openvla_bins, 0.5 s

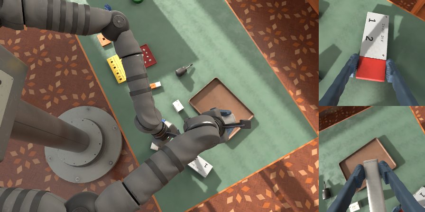R 235 48 840, 51 -9 85, 31 95 -9, 30. L 94 191 1016, 54 58 61, -60 77 -20, 54. Camera 1055, -1 -25 -97

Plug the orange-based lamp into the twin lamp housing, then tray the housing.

130 127 129 126 128 126 41 128 125 115 128 128 128 91
